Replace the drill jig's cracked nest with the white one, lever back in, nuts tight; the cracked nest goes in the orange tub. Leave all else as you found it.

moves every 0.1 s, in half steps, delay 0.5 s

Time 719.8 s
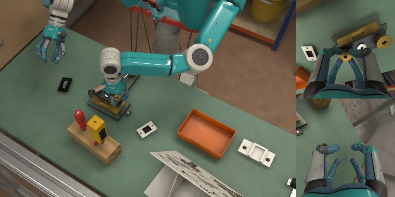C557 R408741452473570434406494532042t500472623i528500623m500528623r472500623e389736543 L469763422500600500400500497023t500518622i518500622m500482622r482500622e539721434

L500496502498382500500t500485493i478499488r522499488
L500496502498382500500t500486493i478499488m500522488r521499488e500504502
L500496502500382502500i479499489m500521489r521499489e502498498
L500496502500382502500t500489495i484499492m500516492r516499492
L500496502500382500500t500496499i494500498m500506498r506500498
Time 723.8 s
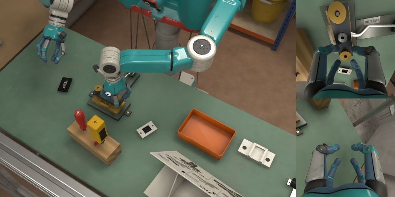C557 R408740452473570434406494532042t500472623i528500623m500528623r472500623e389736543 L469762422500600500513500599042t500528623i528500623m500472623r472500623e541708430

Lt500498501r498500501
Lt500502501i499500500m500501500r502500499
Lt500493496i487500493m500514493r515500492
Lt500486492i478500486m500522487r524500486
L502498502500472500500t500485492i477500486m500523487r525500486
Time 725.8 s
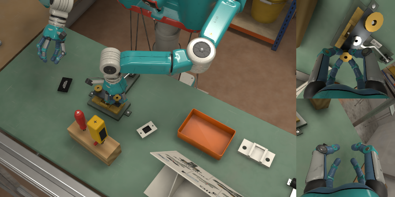C557 R408740452473570434406494532042t500472623i528500623m500528623r472500623e389736543 L469763422500600500413500550023t500519621i518500621m500482621r482500621e541712431

L500494502500380500500e496520508
L500494502500382500500
L500494502498382500500
L500494502498382500500
L500494502498382500500
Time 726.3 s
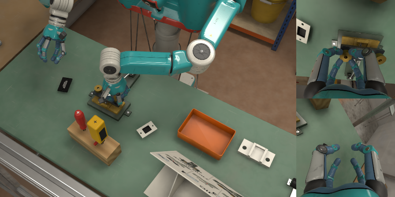C557 R408740452473570434406494532042t500472623i528500623m500528623r472500623e389736543 L469763422500600500417500444023t500518621i518500621m500482621r481500621e541714432

L500494502500380500500
L500494502500380502500t500492496i486500493m500513494r515500493
L500494502498380502500t500499500i499500500m500501500r501500500
L500494502498408500500t500501500i501500500m500499500r499500500e492516510
L500494502500458500500t500503500i502500500m500498500r498500500
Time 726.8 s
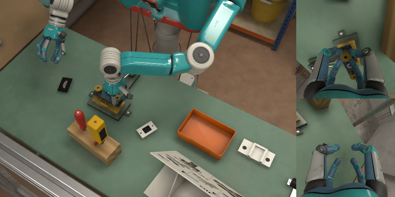C557 R408740452473570434406494532042t500472623i528500623m500528623r472500623e389736543 L469763422500600500515500401023t500518621i518500621m500482621r481500621e540719433

L500496500500490500500i502500499m500498499r498500499
hold
hold
L502496502500550500500t500499500
L502496502502600498500
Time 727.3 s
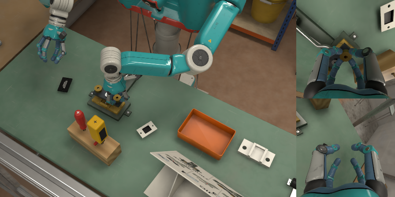C557 R408740452473570434406494532042t500472623i528500623m500528623r472500623e389736543 L469763422500600500590500456027t500521622i520500622m500480622r479500622e539722435

L502496502500616498500t500501501i502500501m500498501r498500501
L500498502500618500500t500503501i503500501m500497501r497500501
L502498502502620500500t500504501i504500501m500497501r497500501
L502496502502618500500i503500501m500497501r497500501e502492496
L500496502500618500500t500502501
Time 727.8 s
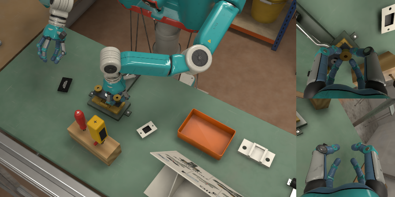C557 R408740452473570434406494532042t500472623i528500623m500528623r472500623e389736543 L469762422500600500577500436030t500522621i522500621m500478621r478500621e539720434

L500498502500618500500m500498501
L502498502500618500500
L502498500500618500500t500501500
L502496502500618500500i501500500
L500496502500618500500
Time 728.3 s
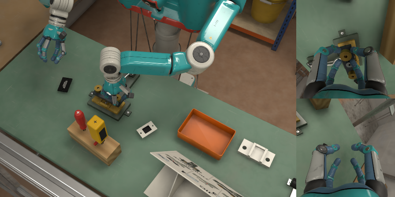C557 R408740452473570434406494532042t500472623i528500623m500528623r472500623e389736543 L469762422500600500476500403036t500525622i525500622m500475622r475500623e540716433

L500496502500620500500
L502498502500618498500e500492498
L502498502500618498500
L500496502502618500500
L500496500502618500500
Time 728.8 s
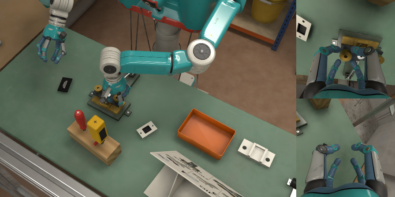C557 R408740452473570434406494532042t500472623i528500623m500528623r472500623e389736543 L469762422500600500402500479039t500527623i526500623m500474623r474500623e541712431

L502498502500618500500
L502498502500618500500e500496498
L502496502502618498500
L500498502502616498500
L500498502500618500500t500496500i497500500m500504500r503500500
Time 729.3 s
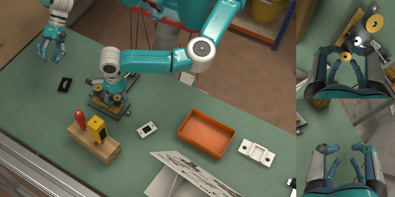C557 R408740452473570434406494532042t500472623i528500623m500528623r472500623e389736543 L469762422500600500439500579039t500527623i527500623m500474623r474500623e541709430

L502498500500618500500t500495500i496500500r504500500
L502498500502610500500t500495500m500505500r504500500
L500498502500568500500t500495500i496500500m500505500r504500500
L500496502500524500500t500497500i496500500r504500500
Lt500498499i497500499m500504499r504500499
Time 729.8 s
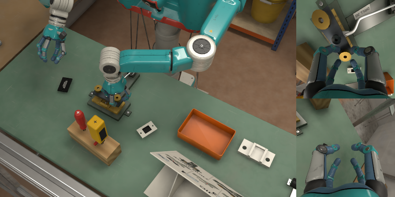C557 R408740452473570434406494532042t500472623i528500623m500528623r472500623e389736543 L469762422500600500544500590039t500527623i527500623m500474623r474500623e541707430

L500496502500492500500t500490495i486500494m500515493r515500493
L500498502498450500500t500484492i478500488m500523487r522500488e500508502
L502496502498406500500i481500490
L502496502500386500500t500489495i486500493m500516492r516500492
L500496502500382502500t500490495i487500494m500515492r514500493
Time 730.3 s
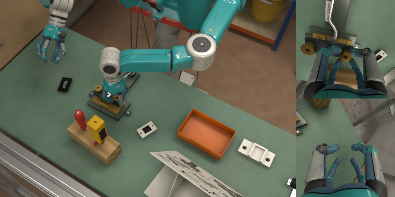C557 R408740452473570434406494532042t500472623i528500623m500528623r472500623e389736543 L469762422500600500589500545027t500520623i521500623m500479623r479500623e541706430

L502496502498382502500t500491496m500515493r513500494
L502496502498382500500i488500495m500514493e500512502
L500496502500380500500
L502496502498380500500
L502496502498382500500
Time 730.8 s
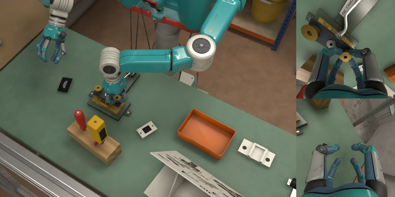C557 R407740452473570434406494532042t500472623i528500623m500528623r472500623e389736543 L469763422500600500539499592023t500518622i519500622m500481622r481500622e541707430

L500496502498382502500t500491496i489500495m500513494r512500495
L502496502498382502500t500492496e500514502
L502494502500382500500
L500494502500382500500m500512494r511500495
L500496502498382500500t500490495i487500494m500515493r514500493
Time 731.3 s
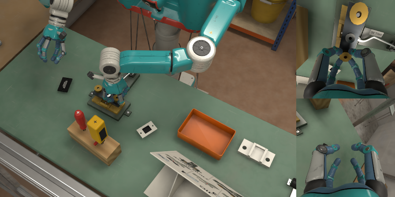C557 R408740452473570434406494532042t500472623i528500623m500528623r472500623e389736543 L469763422500600500434500576024t500518622i519500622m500481622r481500622e541710431

L502494502498380500500t500489494i485500492m500517491r516500491e498516506
L502494502498382500500t500490495i486500493m500516492r514500493
L500494502498382502500i487500494m500514493r513500494
L500494502498380502500t500488494i484500492m500518491r517500492
L500494502500382500500t500486493i481500490m500521489r519500490
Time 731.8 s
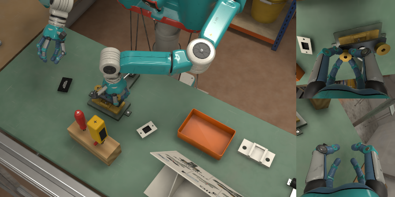C557 R408740452473570434406494532042t500472623i528500623m500528623r472500623e389736543 L469762422500600500403500474024t500519622i519500622m500481622r481500622e540713431

L500494502500382500500i480500489m500522488r520500489
L500494502500382502500m500521488e496520508
L500494502498380502500t500489495i485500493m500516492r515500493
L500494502498380500500t500496499i495500498m500506498r505500498
L500494502500390500500t500501500i501500500m500499500r499500500
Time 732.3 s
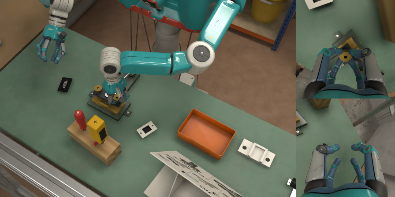C557 R408740452473570434406494532042t500472623i528500623m500528623r472500623e389736543 L469763422500600500481500402023t500518622i519500622m500481622r482500622e540717433

L500494502500432500500t500502500i502500500m500498500r498500500
L500496502500476500500t500503500i503500500m500497500r497500500
Lt500503500i504500500m500496500r496500500
L502498502
Lt500502500i502500500m500497500r497500500
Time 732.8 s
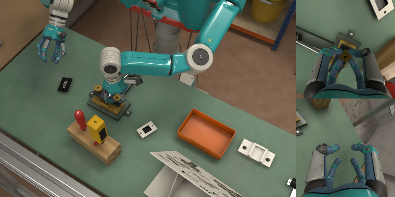C557 R408740452473570434406494532042t500472623i528500623m500528623r472500623e389736543 L469762422500600500580500440025t500519623i519500622m500481623r481500622e539721435

L502498502500508500500t500502500i502500500m500497500r498500500
L502496502500550500500t500502500r498500500
L502494500500594500500t500502500
L502496500500614500500i501500500
L500496502500618500500i501500500e502488494
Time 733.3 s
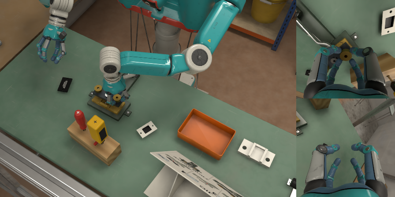C557 R408740452473570434406494532042t500472623i528500623m500528623r472500623e389736543 L469762422500600500590500457033t500524623i524500622m500476623r476500622e539721435

L500498502500618500500i501500500r499500500
L500498502500618498500i501500500m500499500
L502496502500620498500i501500500
L502496502502618500500i500500501
L502496502502618500500
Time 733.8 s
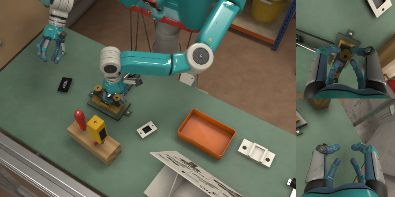C557 R408740452473570434406494532042t500472623i528500623m500528623r472500623e389736543 L469762422500600500542500409039t500526623i526500622m500474623r474500623e540718433

L500498502500618500500e502494498
L500498502500620500500
L500498502500620500500
L502496502500618500500
L502496502502616498500
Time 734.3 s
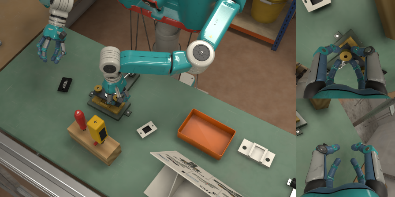C557 R408740452473570434406494532042t500472623i528500623m500528623r472500623e389736543 L469762422500600500436500423039t500526623i527500623m500473623r473500623e540713432

L502498500502618498500
L500498502500618500500
L500496502500618500500e502500500
L502496502502618500500
L502498502502620500500
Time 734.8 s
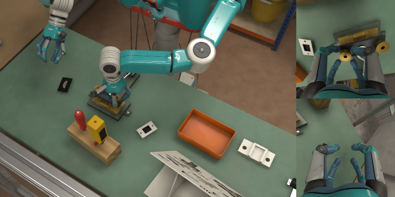C557 R408740452473570434406494532042t500472623i528500623m500528623r472500623e389736543 L469762422500600500403500524040t500526623i527500623m500473623r473500623e540710431

L500498502500620500500
L500498502500618500500
L502498502500616498500t500496500i495500499m500503500r503500500
L502496500502618498500i495500499m500504500
L500498500502610500500t500495500i495500500m500504500r504500500
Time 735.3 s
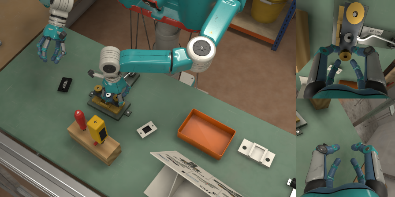C557 R408740452473570434406494532042t500472623i528500623m500528623r472500623e389736543 L469762422500600500479500598040t500526623i527500623m500473623r473500623e541708430

L500498502500568500500t500496500i496500500m500504500r504500500
L502498502500524500500m500504500
Lt500499500i499500500m500502500
L500496502500492500500t500494498i491500497m500509497r508500497
L500496502498450500500t500486493i480500490m500520490r519500491
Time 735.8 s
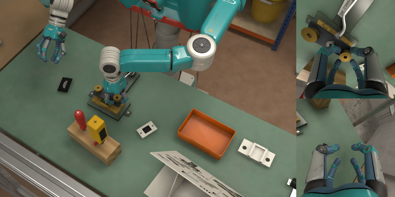C557 R408740452473570434406494532042t500472623i528500623m500528623r472500623e389736543 L469762422500600500579500562034t500523623i523500623m500476623r476500623e541706430

L500496502498406500500t500481489i473500484m500526484r526500485e500512502
L502496500500386500500t500484491i477500486m500522487r522500487
L502496500500382502500t500486493i480500489m500520489r520500490
L502494502498382502500t500487493i481500489m500519490r518500490
L502494502498380500500i481500490r518500491
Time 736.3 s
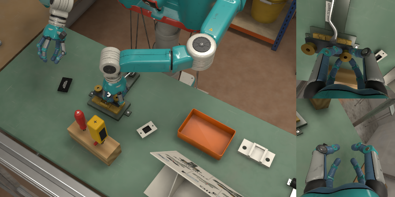C557 R408740452473570434406494532042t500472623i528500623m500528623r472500623e389736543 L469762422500600500586500551025t500519623i519500623m500480623r480500622e541706430

L502494502500382500500t500487494m500518491
L502494502498382500500
L502494502498382500500e500516504
L502494502498380500500t500488494i482500490m500517491r517500492
L502494502500382502500i483500491m500516492r516500492
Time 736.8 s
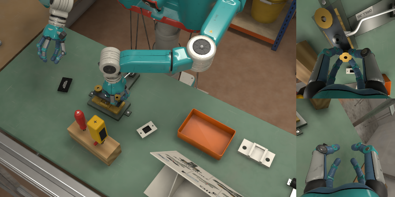C557 R407740452473570434406494532042t500472623i528500623m500528623r472500623e389736543 L469762422500600500496500600023t500518622i518500622m500481622r481500622e541708430

L502494502498382502500t500489495i484500492r515500493
L502494504498382500500t500490495m500515493r514500493
L502494504500382500500i485500492m500514493
L502494504500382500500
L502494504498380500500t500490495i486500493m500513494r513500494
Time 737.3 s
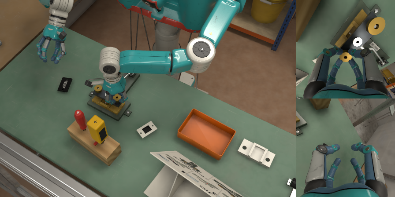C557 R407740452473570434406494532042t500472623i528500623m500528623r472500623e389736543 L469762422500600500408500540023t500518622i518500622m500481622r481500622e541711431

L500494504498380500500
L500494504500382502500e496518506
L500494504500382502500
L500494504500382500500
L500494502500382500500
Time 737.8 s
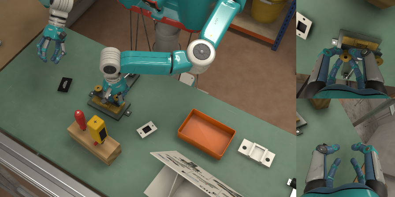C557 R407741452473570434406494532042t500472623i528500623m500528623r472500623e389736543 L469762422500600500424500435024t500518622i518500622m500481622r481500622e540714432

L500494502498382500500t500493497i489500495m500510496r510500496
L498494502498382500500t500498499i496500499m500504499r503500499e494520512
L498494502500388502500t500501500i501500500m500499500r499500500
L500494502500432502500t500502500i502500500m500498500r498500500
L500496502500476500500t500503500i503500500m500497500r497500500
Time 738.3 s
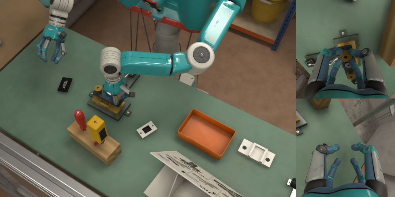C557 R408740452473570434406494532042t500472623i528500623m500528623r472500623e389736543 L469762422500600500526500403024t500518622i518500622m500481622r481500622e540718433

Lt500503500i503500500m500496500r496500500
Lt500505500i505500500m500496500r496500500
Lm500496500
Lr498500501
L502498500498512500500i502500500r498500501
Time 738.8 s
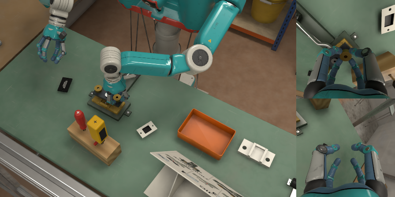C557 R408740452473570434406494532042t500472623i528500623m500528623r472500623e389736543 L469762422500600500590500457028t500521623i521500623m500479623r479500622e539721435

L502496500500552500500
L502494502500592500500
L500496502500608500500
L500496502500612498500
L500496502500612498500
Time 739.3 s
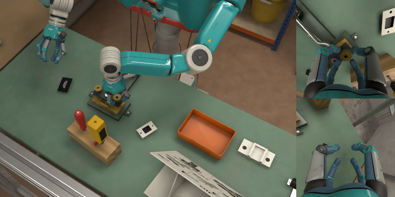C557 R408740452473570434406494532042t500472623i528500623m500528623r472500623e389736543 L469762422500600500590500456039t500526623i526500623m500474623r474500623e539721435

L502496502500612500500
L502498502502612500500e504494496
L502498502502612500500
L500498502500612500500
L500496502500612500500
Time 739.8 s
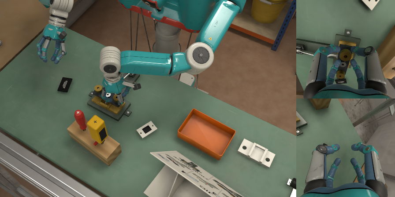C557 R408740452473570434406494532042t500472623i528500623m500528623r472500623e389736543 L469762422500600500523500403039t500526623i527500623m500474623r474500623e540716433

L502496502500612500500
L502496502500612500500
L500498502500612500500
L500498502500612498500
L500496502502610498500e500498502
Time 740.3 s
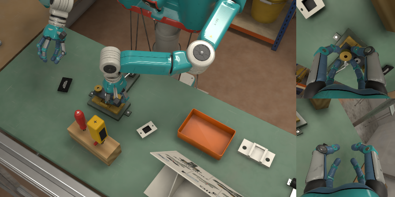C557 R408740452473570434406494532042t500472623i528500623m500528623r472500623e389736543 L469762422500600500426500433039t500526623i527500623m500474623r474500623e540713431

L502496500502612500500
L502498500500612500500
L502498500500612500500
L500498504502612500500
L500498502502612500500
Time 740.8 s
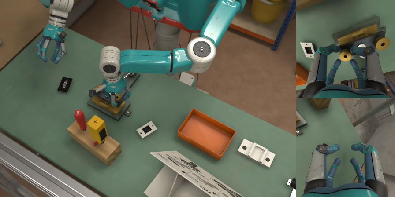C557 R408740452473570434406494532042t500472623i528500623m500528623r472500623e389736543 L469761422501600500405501531039t500526623i527500623m500474623r474500623e540710431

L502496502500612500500
L502496502500612500500
L500498502500612500500
L500498500500610498500t500495500i495500500m500504500r505500500
L502498500500612498500e498498500
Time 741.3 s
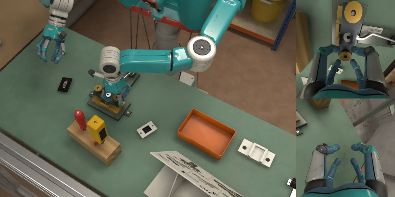C557 R408740452473570434406494532042t500472623i528500623m500528623r472500623e389736543 L469762422500600500481500598039t500526623i527500623m500474623r474500623e541708430

L502498502502602500500t500495500i495500500m500504500r505500500
L502498502502560500500t500496500i495500500m500504500r504500500
L500496502500520500500t500498499i496500498m500503499r504500498
Lt500491496i486500494m500514495r515500494
L500496502500488500500t500488494i483500491m500517492r518500491
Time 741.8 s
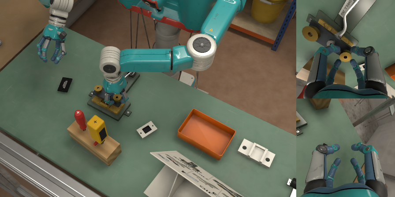C557 R408740452473570434406494532042t500472623i528500623m500528623r472500623e389736543 L469762422500600500576500565035t500524623i525500623m500475623r476500623e541706430

L500496502500446500500i483500492
L500496502498406500500t500489495i483500492m500516492r517500491
L500496502498388500500
L500494502498386502500r518500491e502514502
L502494502498386502500t500489495
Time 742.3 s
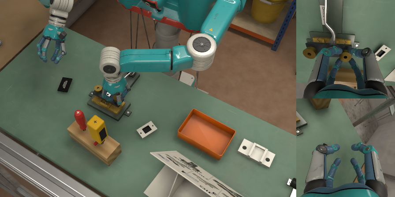C557 R408740452473570434406494532042t500472623i528500623m500528623r472500623e389736543 L469762422500600500594500533025t500519622i519500622m500480622r481500622e541706430

L502496502500386502500
L500496502500384500500
L500494502500384500500
L502494502498386500500
L502496502498386500500
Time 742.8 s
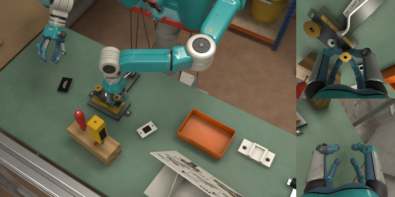C557 R407740452473570434406494532042t500472623i528500623m500528623r472500623e389736543 L469762422500600500532500595024t500518622i519500622m500481622r481500622e541708430

L502496502498386500500i482500491m500517491
L502494502498384500500t500488494
L502494502498384500500i481500490m500518491r519500490e500516504
L502494502498386502500t500487494
L502494502500386502500
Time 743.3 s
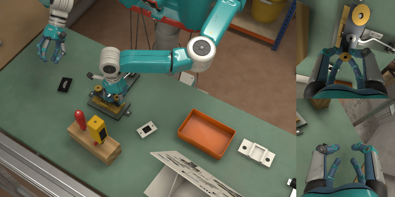C557 R407741452473570434406494532042t500472623i528500623m500528623r472500623e389736543 L469762422500600500431500572024t500518622i519500622m500481622r482500622e541709431

L502494502500386500500
L502494502498384500500
L502494502498384500500t500485492i477500488m500522488r523500487
L502494502500386500500t500482489i474500484m500526484r527500483
L500494502500386500500t500481489i473500483
